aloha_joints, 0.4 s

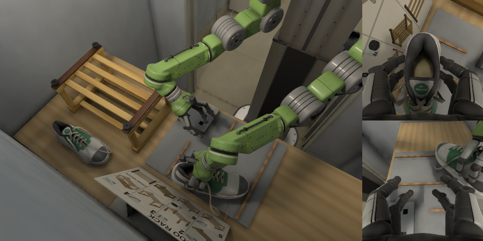R joints 22 -19 97 14 101 -139 39, 473 -167 165, -1 77 -64, 100 1 0, 83, tips 18 -53 150, 18 45 150, -18 30 152, -18 -30 152. L joints -23 34 27 43 47 -108 84, 641 -100 130, 15 -31 -94, -91 -42 -1, 63, tips 18 39 146, 18 -40 146, -18 -47 147, -18 41 147. Torso joints 749. Base. Camera 878 60 1024, -38 -31 -87, -57 82 -4
[-0.399, 0.601, 0.470, 0.749, 0.829, -1.885, 1.460, 0.50, 0.018, 0.039, 0.146, 0.018, -0.040, 0.146, -0.018, -0.047, 0.147, -0.018, 0.041, 0.147, 0.391, -0.331, 1.690, 0.238, 1.766, -2.421, 0.674, 0.66, 0.018, -0.053, 0.150, 0.018, 0.045, 0.150, -0.018, 0.030, 0.152, -0.018, -0.030, 0.152, 0.749, 0.000, 0.000, 0.000]

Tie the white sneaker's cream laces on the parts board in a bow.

[-0.401, 0.604, 0.472, 0.747, 0.828, -1.892, 1.465, 0.38, 0.018, 0.012, 0.139, 0.018, 0.005, 0.132, -0.018, -0.005, 0.138, -0.018, -0.001, 0.134, 0.391, -0.333, 1.691, 0.239, 1.764, -2.421, 0.675, 1.00, 0.018, -0.074, 0.146, 0.018, 0.073, 0.147, -0.018, 0.074, 0.147, -0.018, -0.074, 0.147, 0.750, 0.000, 0.000, 0.000]
